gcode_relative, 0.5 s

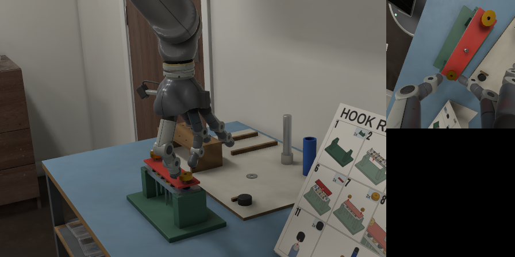R 480 -253 144, 0 0 -100, 93 38 0, 34, tips 0 -30 176, 30 122 159, 0 28 178, -30 123 159. Base. Camera -24 -1138 540, 49 82 -31, 85 -53 -5

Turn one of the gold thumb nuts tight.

G91 G1 X-0.1 Y-0.4 Z-10.8 A0.0 B0.1 C49.2 S34.8
